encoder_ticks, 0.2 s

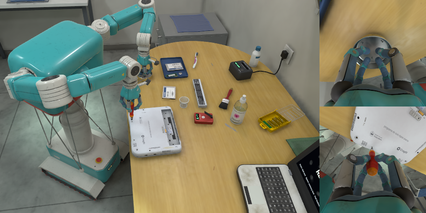R joints 119 43 -90 92 115 -83 144, 471 -77 878, 0 -2 -100, 29 -96 2, 17, tips 0 -16 122, 14 0 122, 0 14 122, -16 0 122. L joints 81 87 -70 140 -85 81 16, 333 292 775, 0 0 -100, 58 -82 0, 22, tips 0 17 123, 17 0 123, 0 -18 124, -17 0 123. Torso joints 250. Base. Camera 921 -764 1674, -30 65 -69, 90 44 3
3399,2534,1026,3098,3353,1103,3687,17,0,-16,122,14,0,122,0,14,122,-16,0,122,2969,3041,1251,3640,1082,2969,2232,22,0,17,123,17,0,123,0,-18,124,-17,0,123,250,0,0,2048

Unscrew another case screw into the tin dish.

3397,2534,1025,3101,3351,1105,3688,2,0,6,107,-16,9,101,6,-21,92,14,9,101,2969,3041,1251,3640,1082,2969,2233,21,0,18,124,17,0,123,0,-18,123,-18,0,124,250,0,0,2048
